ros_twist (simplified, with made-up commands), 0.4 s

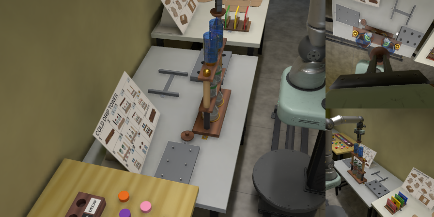R 422 56 551, 0 0 -100, 38 -93 0, 17. Camera 178 1348 1217, 28 -69 -67, -95 -30 -8

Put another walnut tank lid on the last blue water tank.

twist: {linear: {x: 0.031, y: -0.074, z: -0.080}, angular: {x: -0.01, y: 0.01, z: -0.27}}
gripper: {position: 0.001}
